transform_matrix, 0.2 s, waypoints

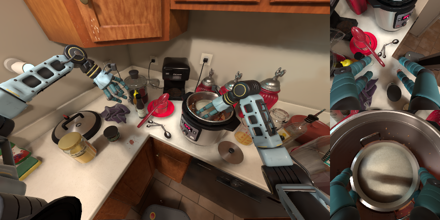R 599 -150 192, 34 32 -88, 70 -71 0, 112, tips 19 -73 125, 19 74 126, -19 67 129, -19 -65 130. L 534 298 292, 16 -55 -82, -96 -28 0, 57, tips 18 36 131, 19 -36 131, -19 -36 131, -19 36 131. Base. Head 10 45. Camera 135 15 623, 69 12 -71, 17 -98 0
right matrix: 0.630 0.701 0.335 0.599 0.622 -0.713 0.323 -0.150 0.466 0.005 -0.885 0.192; gripper: 0.112; thumb: 0.019 -0.073 0.125; index: 0.019 0.074 0.126; middle: -0.019 0.067 0.129; ring: -0.019 -0.065 0.130
left matrix: 0.232 -0.959 0.163 0.534 -0.785 -0.283 -0.551 0.298 0.575 0.000 -0.818 0.292; gripper: 0.057; thumb: 0.018 0.036 0.131; index: 0.019 -0.036 0.131; middle: -0.019 -0.036 0.131; ring: -0.019 0.036 0.131
base: 0.000 0.000 0.000
head: 0.175 0.785

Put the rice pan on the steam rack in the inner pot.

right matrix: 0.629 0.701 0.336 0.599 0.621 -0.714 0.324 -0.150 0.467 0.005 -0.884 0.189; thumb: 0.017 -0.053 0.132; index: 0.021 0.036 0.134; middle: -0.017 0.025 0.134; ring: -0.017 -0.016 0.133
left matrix: 0.232 -0.959 0.163 0.533 -0.785 -0.283 -0.551 0.298 0.575 0.000 -0.818 0.292; thumb: 0.018 0.037 0.131; ring: -0.019 0.037 0.131
head: 0.174 0.785
